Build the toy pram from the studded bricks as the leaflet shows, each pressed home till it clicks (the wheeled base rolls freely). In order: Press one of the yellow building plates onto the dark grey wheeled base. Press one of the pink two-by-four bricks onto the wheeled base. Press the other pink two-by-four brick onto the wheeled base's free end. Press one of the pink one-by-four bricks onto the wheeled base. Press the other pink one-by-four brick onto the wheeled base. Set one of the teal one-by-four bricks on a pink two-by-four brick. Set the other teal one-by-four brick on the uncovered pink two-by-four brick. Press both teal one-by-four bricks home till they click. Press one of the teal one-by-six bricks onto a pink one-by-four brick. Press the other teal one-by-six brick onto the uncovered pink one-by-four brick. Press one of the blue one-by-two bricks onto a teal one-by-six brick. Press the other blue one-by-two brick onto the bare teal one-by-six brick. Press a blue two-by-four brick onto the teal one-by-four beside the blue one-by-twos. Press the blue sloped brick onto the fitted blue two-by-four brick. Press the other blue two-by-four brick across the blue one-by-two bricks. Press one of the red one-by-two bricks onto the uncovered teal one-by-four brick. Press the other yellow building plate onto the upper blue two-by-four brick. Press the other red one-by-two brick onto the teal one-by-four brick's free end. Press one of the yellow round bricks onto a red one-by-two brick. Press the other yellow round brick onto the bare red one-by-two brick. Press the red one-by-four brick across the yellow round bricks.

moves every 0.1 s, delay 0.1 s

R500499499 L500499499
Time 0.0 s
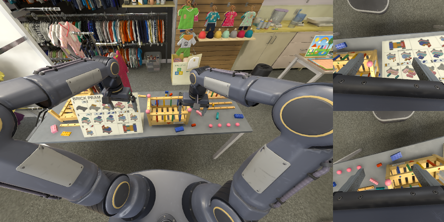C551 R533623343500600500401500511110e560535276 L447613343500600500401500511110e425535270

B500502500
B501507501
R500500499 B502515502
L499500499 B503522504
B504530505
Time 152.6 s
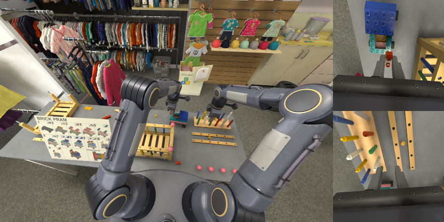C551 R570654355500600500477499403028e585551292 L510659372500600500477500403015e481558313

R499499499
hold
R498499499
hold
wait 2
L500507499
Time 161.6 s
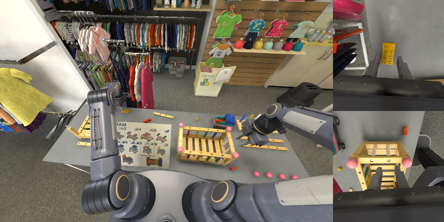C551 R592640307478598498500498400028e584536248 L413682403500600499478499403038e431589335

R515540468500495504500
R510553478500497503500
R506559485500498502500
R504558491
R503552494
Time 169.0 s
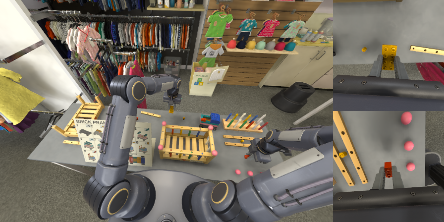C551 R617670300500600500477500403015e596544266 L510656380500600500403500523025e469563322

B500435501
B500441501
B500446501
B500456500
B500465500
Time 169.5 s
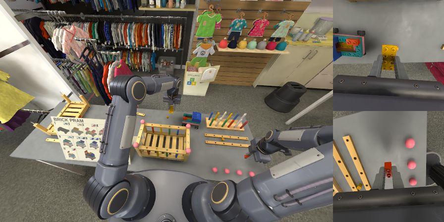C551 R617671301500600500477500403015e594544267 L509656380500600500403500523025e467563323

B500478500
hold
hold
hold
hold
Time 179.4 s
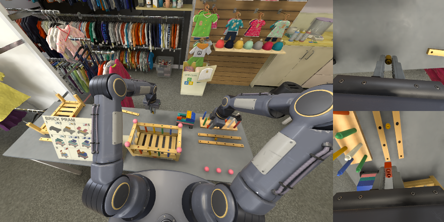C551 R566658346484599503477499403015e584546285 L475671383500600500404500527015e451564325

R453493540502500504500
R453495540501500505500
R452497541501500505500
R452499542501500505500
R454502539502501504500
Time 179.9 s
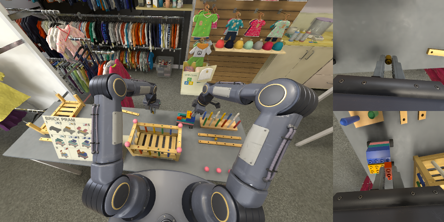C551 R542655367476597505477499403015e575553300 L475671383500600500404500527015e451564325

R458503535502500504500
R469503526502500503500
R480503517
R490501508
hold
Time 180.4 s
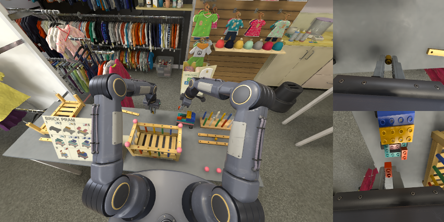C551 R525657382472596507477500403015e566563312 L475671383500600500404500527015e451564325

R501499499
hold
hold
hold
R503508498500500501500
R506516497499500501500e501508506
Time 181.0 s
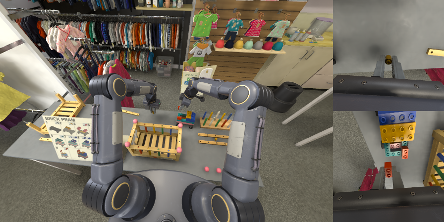C551 R525657382472596507477500403015e565564313 L475671383500600500404500527015e451564325

R505521498
R502520499
R501520499
R500519499
R500514499
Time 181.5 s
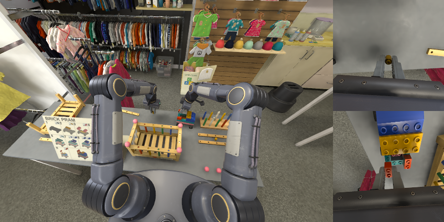C551 R527667382471595506477499403015e566568316 L475671383500600500404500527015e451564325

R500507499
hold
R500501500
hold
hold
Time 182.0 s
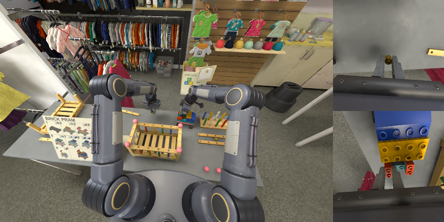C551 R527671382471595506477499403015e565570317 L475671383500600500404500527015e451564325

R501501499
hold
hold
hold
hold
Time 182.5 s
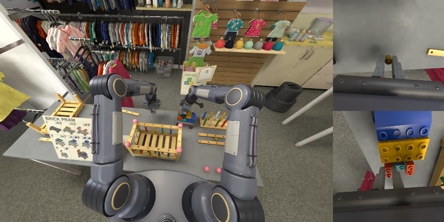C551 R527671382471595506477499403015e566570317 L475671383500600500404500527015e451564325

R500503499
R500505499
hold
hold
hold
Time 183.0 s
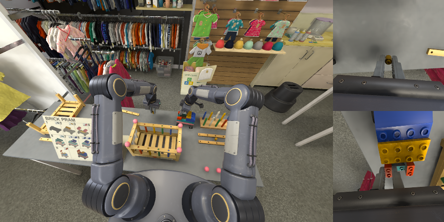C551 R527672382471595506477499403015e566571318 L475671383500600500404500527015e451564325

R501501499500500499510
R501500499
R500499499
R500498500
R500497500
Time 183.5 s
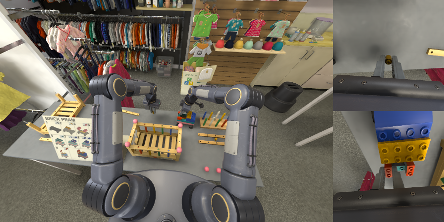C551 R527672382471596506477499403015e565570317 L475671383500600500404500527015e451564325

R500494499 L501498499
R500487498 L506496497
R501480498500501500503 L514493495
R506473495499504500500 L526488492500499500500
R513468490497509499500 L536485490
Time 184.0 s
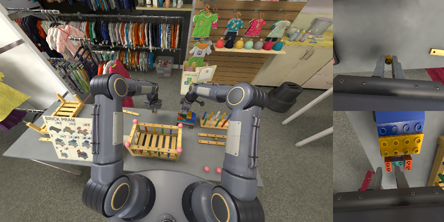C551 R527666382472596506476499403028e565568316 L479669382500600500404500527015e452563325

R524472481494517498500 L545482487500499500500
R533481474493525497500 L550481486500499500500
R539490470492529496500 L552482486
R542492469491531496500 L552484485500499500500
R543493468492531496500 L549488486
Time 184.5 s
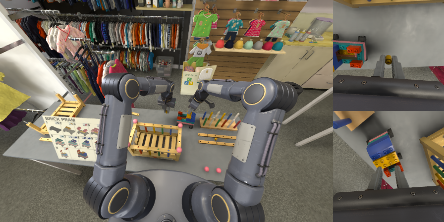C551 R542655371478597505441491420028e568555305 L503660376500600500403500525015e464560321

R542494468493531495500 L543492488500499499500e522506498
R542497468493532495500 L532496490500499499500e516506500
R541502468494532495500 L521499493e512505501
R541513469495531495500 L510500497e507503501
R540525470495530495500 L503500499e502503501
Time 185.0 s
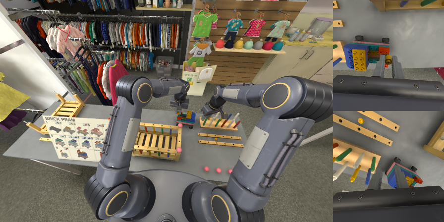C551 R564655354488599503406490467028e570546293 L521657371500600500403500523015e474561319

R537535472496528495500 Le500502501
R535541473497527495500
R530540476498524495500
R526537479498520496500
R519528485499515497500
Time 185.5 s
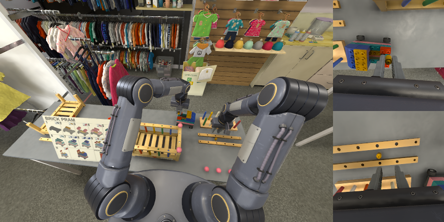C551 R582674341498600501401498515028e572549297 L521657371500600500403501523015e475562319

R512518490500510498500
R506508495
R501502497500501499500
hold
hold
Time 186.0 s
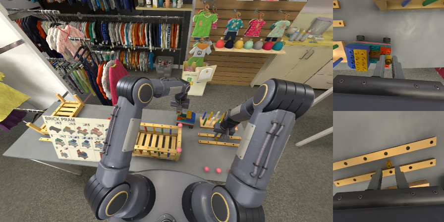C551 R587681337500600500404500527028e573553301 L521657371500600500403500523015e475562319

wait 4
R499499500
hold
hold
R499499499
R499502499 L499504498
R499507499 L500511498
R499511499 L500517498
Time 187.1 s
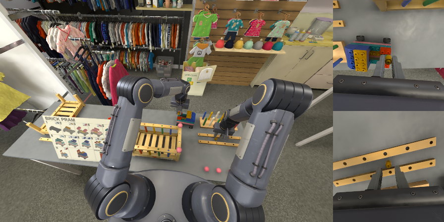C551 R587681337500600500404500527028e573554302 L521659371500600500403501523015e475562319

R499514500 L500518499
R499515500 L499515499
R499514499 L499509499
R499509499500500500479 L499504499
R499503499 L499501500
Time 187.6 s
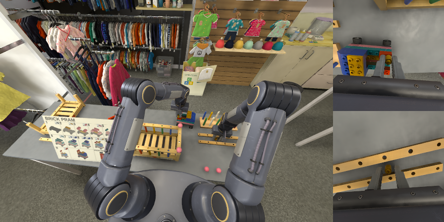C551 R587689337500600500404500527028e574559306 L521666370500600500403501523015e476565321

R499500498 L499500500
L499501500
hold
L499501499
hold
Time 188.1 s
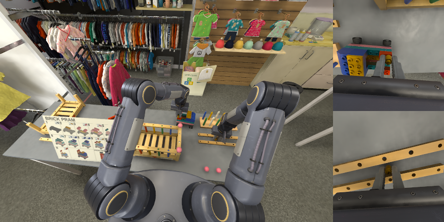C551 R587689337500600500404500527015e574559307 L521666371500600500403500523015e477565322

hold
L499502499
L499504499
hold
hold
hold
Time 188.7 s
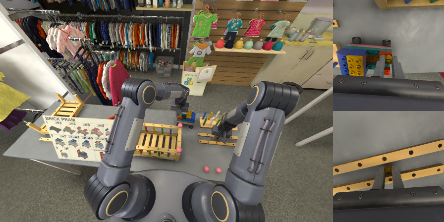C551 R587689337500600500404500527015e574559307 L521666371501600500403501523015e477565322

hold
L499502499
L499499499
L500496498
L500495498
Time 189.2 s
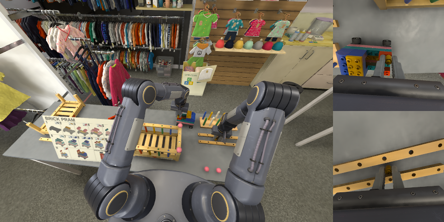C551 R587689337500600500404500527015e574559307 L521667371500600500403500523015e477566321

L499494499
L499494499
hold
hold
hold
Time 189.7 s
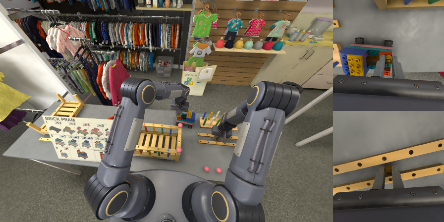C551 R587689337500600500404500527015e574559307 L521665370500600500403500523015e476565321

hold
L499500500
L499502500
L499504499
L499504499
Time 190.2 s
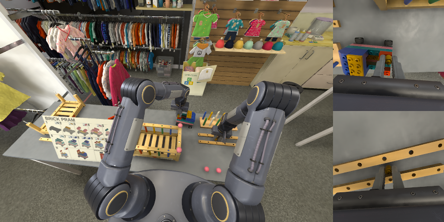C551 R587689337500600500404500527015e574559307 L521665371500600500403501523015e476565321

L499503499
hold
L499500499
L499500499
hold
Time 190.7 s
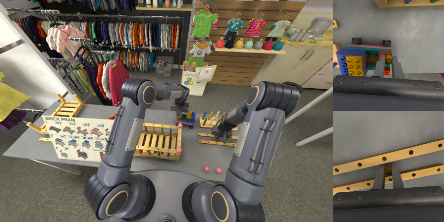C551 R587689337500600500404500527015e574559307 L521667371500600500403501523015e477566321

hold
L499501499
L499502499
hold
L499503499
hold
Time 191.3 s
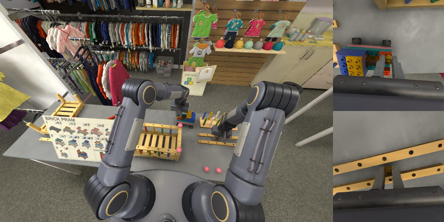C551 R587689337500600500404500527015e574559307 L521667371501600500403501523015e477566322

hold
hold
L499500499500500500510
R500498500
R499491500 L499499499
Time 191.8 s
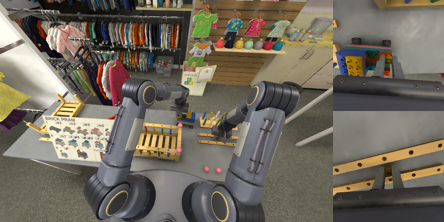C551 R587689337500600500404500527015e574559307 L521667371500600500403500523015e477566322

R496481501 L499498499
R490467505 L499495499
R484458510 L499493499
R474454517 L498488499
R467458522500499500500e473483488 L496482499500500500503
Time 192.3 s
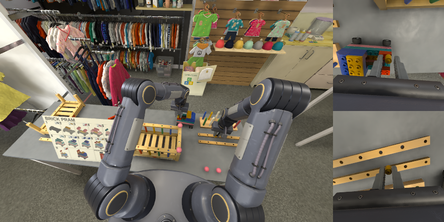C551 R584680339500600500404500527015e570552300 L521666371500600500403500523025e476565321

R462461526 L488477500500502500500
R458463528500499500500 L478476501500504500500
R456470529500499500500 L462485503500506500500
R453477532 L450495504500509500500
R451487533500499500500 L443505505500510500500
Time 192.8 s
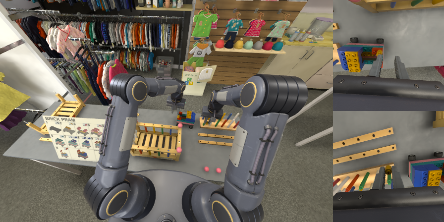C551 R564658354500600500403500525015e556546296 L512656372500600500404500528028e469559319

R449494535 L440508505500511500500
R450500534500499500500 L441509505500510500500
R451502533501498501500 L440510505500510500500
R453504532 L440511505500510500500
R458505529 L440510505500510500500
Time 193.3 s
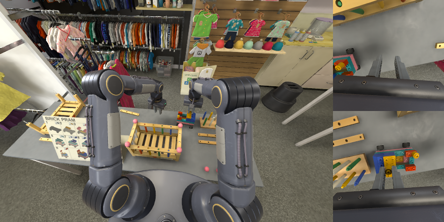C551 R539655372500600500403500523015e543554305 L482661375501600500411501546028e450556319

R467505522500499500500 L439510505500511501500
R479504513 L440509505501511501500
R490502506 L441510504501511500500
L442509504500510500500
L441510505500510501500
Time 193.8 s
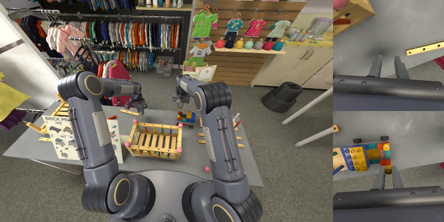C551 R524657382500600500402500522015e535564312 L451666378501600500421501562028e433559318

L442510505500510501500
L442510505500510500500
L440510505500511500500
L440510505501511500500
L442510505501510500500
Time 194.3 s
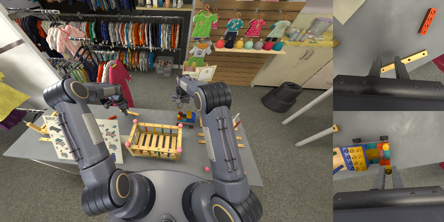C551 R524657382500600500402500522015e535564312 L420672381501600499434501575028e418566318

L446512504500509500500
L452514504500509501500
L467514503501507501500
L480512501
L492506500500501500500
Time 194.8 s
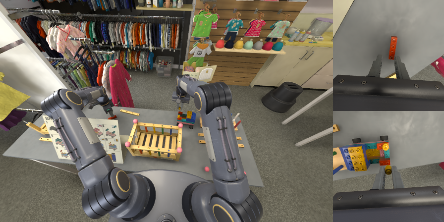C551 R524657382500600500402500522015e536564312 L394679384500600500447501585028e407578319

L498502499
hold
hold
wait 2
R502499499 L502498499
hold
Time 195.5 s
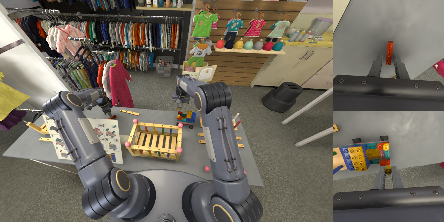C551 R524657382500600500402500522015e535564312 L392681384501600499448501585028e406580319

L502498499
hold
hold
hold
R502507499 L500504500
R503515499500500501500 L499509500501501501500
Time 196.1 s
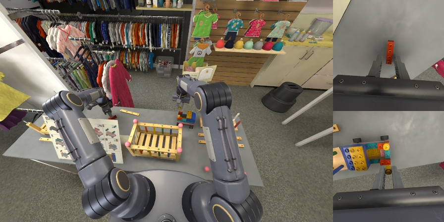C551 R524657382500600500402500522015e536564312 L392681384500600500448501585028e406580319

R503520499 L499513500
R502518499501500501500 L500514499
R501512499 L500514499500500500500
R501506499 L500511499500500500479
R501502500 L500506498
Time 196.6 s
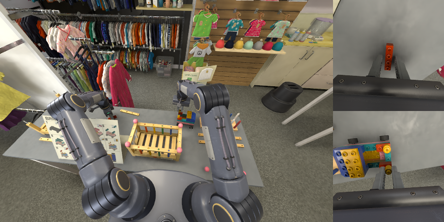C551 R525666382499600501402499522015e536567315 L391688384500600500449500586028e406584321

hold
R501501500
R501501499
hold
hold
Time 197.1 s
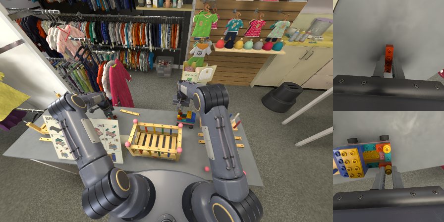C551 R525666383499600501402499522015e536567315 L391689384500600500449500586015e405585321

hold
R501498499499500499500
R501496499499500498500
hold
R500499499
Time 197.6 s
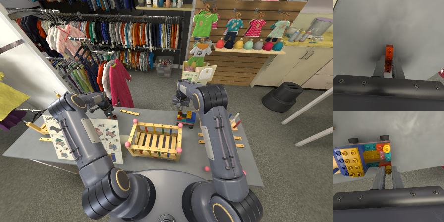C551 R525665382501600500402501522015e535568315 L391689384500600500449500586015e405585321

R500501499
R500502499
R501502498
hold
R501500498
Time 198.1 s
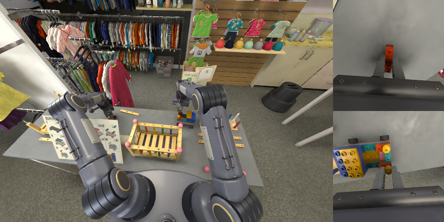C551 R525666382501600500402501522015e535568315 L391689384500600500449500586015e405585321

R500500499
hold
hold
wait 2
R501502499
R501503499
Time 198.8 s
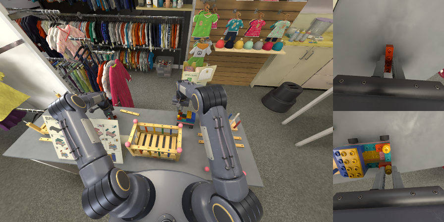C551 R525666382501600500402501522015e535568315 L391689384500600500449500586015e405585321

hold
hold
hold
R501502499
R501503499
hold
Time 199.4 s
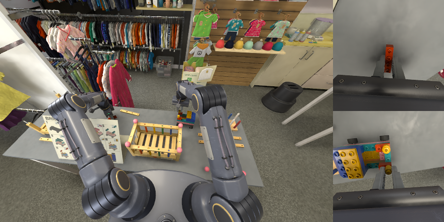C551 R525667383501600500402501522015e535569316 L391689384500600500449500586015e405585321

hold
hold
R502501499500500500510 L501490499
R502500499 L503481499
L510471499500498500500
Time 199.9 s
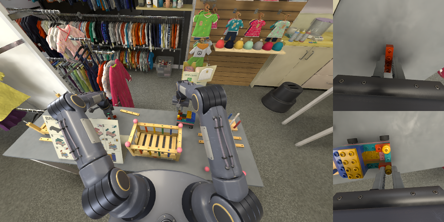C551 R525667383501600499402501522015e535569316 L391687384500600500449500586015e406584321

R501498499 L520468498500496500500
R501496499 L536470497500494500500
R501493499 L549478496500492500500e518477498
R502488498 L558484496499490500500
R504481496 L561487496499489500500
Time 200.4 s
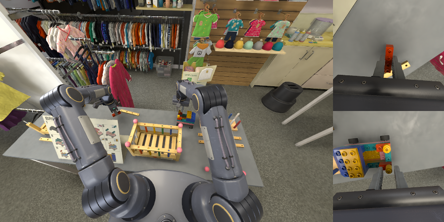C551 R525666382501600499402501522025e535568315 L408674383500600500440500580015e411572318

R512476490 L561488496500489500500
R522476483 L561489496500489500500
R533483472e515473480 L561488495500490499500
R540492461 L561489495500490499500
R539498452 L560489496500489500500
